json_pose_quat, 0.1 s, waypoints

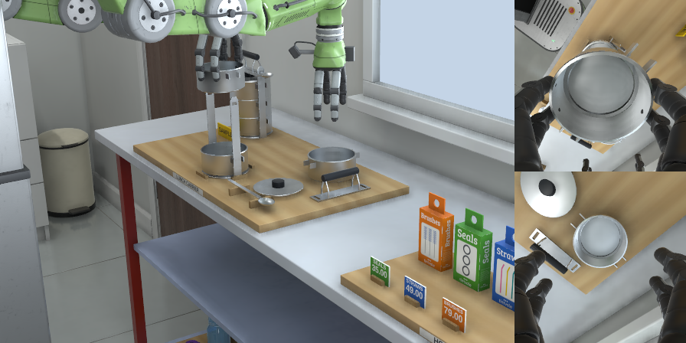R 624 -94 181, 0 0 -100, 67 74 0, 120, tips 18 -68 147, 18 68 147, -18 68 147, -18 -68 147. L 442 79 262, 0 0 -100, 79 61 0, 100, tips 19 60 148, 18 -57 148, -18 -56 147, -18 59 147. Base. Camera -409 -1628 678, 45 83 -33, 87 -49 -4
{"right": {"position": [0.624, -0.094, 0.181], "rotation": [0.000, 0.361, 0.933, 0.001], "gripper": 0.120, "thumb": [0.018, -0.068, 0.147], "index": [0.018, 0.068, 0.147], "middle": [-0.018, 0.068, 0.147], "ring": [-0.018, -0.068, 0.147]}, "left": {"position": [0.442, 0.079, 0.262], "rotation": [0.002, -0.442, -0.897, 0.000], "gripper": 0.100, "thumb": [0.019, 0.060, 0.148], "index": [0.018, -0.057, 0.148], "middle": [-0.018, -0.056, 0.147], "ring": [-0.018, 0.059, 0.147]}, "base": [0.000, 0.000, 0.000]}

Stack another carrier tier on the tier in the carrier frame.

{"right": {"rotation": [-0.002, 0.361, 0.932, 0.001]}, "left": {"position": [0.440, 0.078, 0.220], "rotation": [0.001, -0.441, -0.897, -0.001], "gripper": 0.086, "thumb": [0.019, 0.055, 0.149], "index": [0.018, -0.047, 0.149], "middle": [-0.018, -0.044, 0.148], "ring": [-0.018, 0.044, 0.148]}}
